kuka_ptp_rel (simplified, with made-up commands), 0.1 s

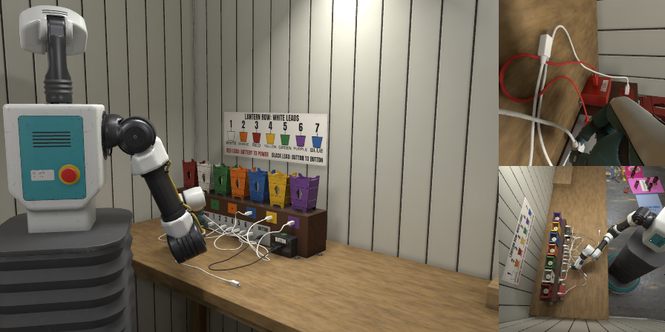R joints 1 22 104 8 -48 -45, 511 -396 58, 45 -59 -67, 79 61 0, 0, tips 15 38 124, 16 58 126, 7 45 63, -10 43 56, -22 42 51. Torso joints 415. Base. Camera -1166 -266 530, 97 -18 -14, -18 -98 0

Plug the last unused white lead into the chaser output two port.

PTP_REL {A1 1.03, A2 0.61, A3 -1.78, A4 1.09, A5 0.77, A6 -0.60}
SET_thumb({thumb_x -0.9, thumb_y -2.0, thumb_z 1.0})
SET_index({index_x -1.2, index_y 3.1, index_z 1.2})
